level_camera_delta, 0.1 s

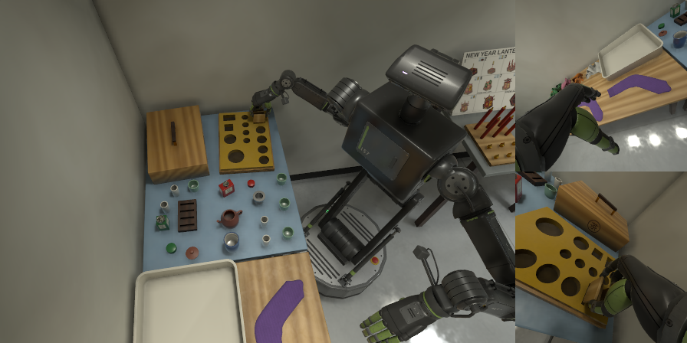R 7 1146 1061, -8 100 -2, -99 -8 -8, 32, tips 15 14 124, 15 77 125, 6 45 63, -10 43 56, -22 41 51. L 319 892 141, 1 100 0, 94 -1 35, 96, tips 15 12 123, 21 -106 124, 4 -106 125, -13 -107 122, -28 -104 102. Base. Camera 1236, 0 84 54, 100 0 0

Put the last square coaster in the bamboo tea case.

R500502500500500500485t501519497i502479496m500500500r500500500l501499501 L500500500500500500500 B500500500
